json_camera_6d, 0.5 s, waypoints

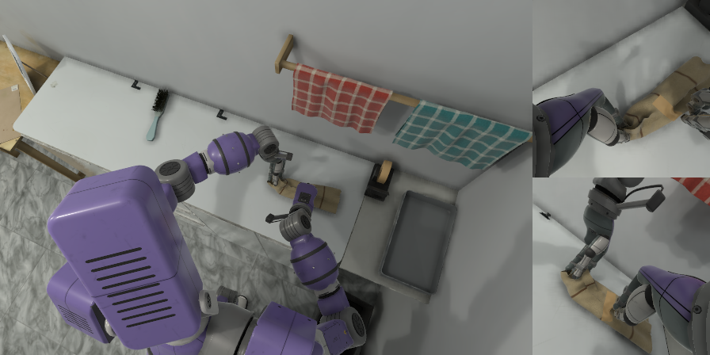R 125 66 1152, 15 17 98, 28 -95 12, 0, tips 14 39 123, 21 48 125, 4 49 125, -13 51 122. L 39 10 1207, -5 86 52, -37 46 -81, 0, tips 15 -36 126, 22 -49 125, 4 -48 126, -13 -47 122. Base. Camera 1965, -8 -36 -93
{"right": {"position": [0.125, 0.066, 1.152], "rotation": [-0.948, -0.257, 0.186, 0.282, -0.952, 0.121], "gripper": 0.000, "thumb": [0.014, 0.039, 0.123], "index": [0.021, 0.048, 0.125], "middle": [0.004, 0.049, 0.125], "ring": [-0.013, 0.051, 0.122]}, "left": {"position": [0.039, 0.010, 1.207], "rotation": [0.928, 0.231, -0.292, -0.368, 0.464, -0.806], "gripper": 0.000, "thumb": [0.015, -0.036, 0.126], "index": [0.022, -0.049, 0.125], "middle": [0.004, -0.048, 0.126], "ring": [-0.013, -0.047, 0.122]}, "base": [0.000, 0.000, 0.000]}

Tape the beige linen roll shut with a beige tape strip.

{"right": {"position": [0.125, 0.069, 1.160], "rotation": [-0.948, -0.257, 0.186, 0.282, -0.952, 0.121], "gripper": 0.000, "thumb": [0.015, 0.042, 0.122], "index": [0.022, 0.050, 0.125], "middle": [0.004, 0.049, 0.125], "ring": [-0.013, 0.051, 0.122]}, "left": {"position": [0.039, 0.010, 1.207], "rotation": [0.928, 0.231, -0.292, -0.368, 0.464, -0.806], "gripper": 0.000, "thumb": [0.016, -0.047, 0.122], "index": [0.021, -0.045, 0.123], "middle": [0.004, -0.044, 0.124], "ring": [-0.013, -0.047, 0.122]}, "base": [0.000, 0.000, 0.000]}
